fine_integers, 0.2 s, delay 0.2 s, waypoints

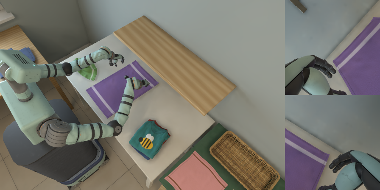R 663 -154 108, 4 20 -98, 98 -17 0, 43, tips 13 11 105, 18 67 105, 4 67 105. L 664 117 107, 0 0 -100, -100 0 0, 43, tips 13 -12 105, 18 -67 106, 3 -67 105. Base. Camera 171 -743 1276, 33 39 -86, 77 -64 0
66344,-15407,10769,-22973,-19265,-2412,4284,1299,1146,10458,1767,6701,10516,355,6680,10524,66390,11744,10655,-22189,22193,16,4269,1269,-1151,10488,1782,-6703,10564,333,-6657,10539,0,0,0

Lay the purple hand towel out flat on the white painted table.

65845,-15368,10803,-22947,-19243,-2488,4111,1303,1398,10459,1765,6499,10517,356,6487,10526,65896,11780,10648,-22229,22263,-39,4093,1276,-1403,10488,1780,-6503,10563,331,-6459,10537,-20,4,0
